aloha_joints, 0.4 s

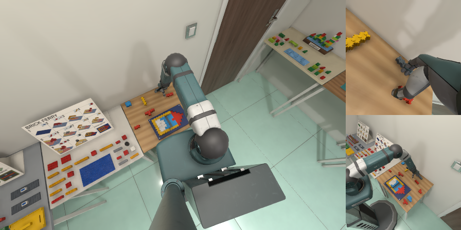R joints -6 76 80 -1 -4, 646 70 60, -19 -6 -98, 97 15 -20, 55, tips 15 12 124, 21 82 125, 4 82 126. Torso joints 825. Base. Camera -1 157 994, 40 -11 -91, -27 -96 0
[-0.097, 1.325, 1.388, -0.021, -0.075, 0.57, 0.015, 0.012, 0.124, 0.021, 0.082, 0.125, 0.004, 0.082, 0.126, 0.825, 0.000, 0.000, 0.000]

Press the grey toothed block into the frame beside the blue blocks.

[-0.081, 1.414, 1.151, 0.116, 0.000, 0.57, 0.015, 0.012, 0.124, 0.022, 0.083, 0.125, 0.004, 0.082, 0.126, 0.825, 0.000, 0.000, 0.000]
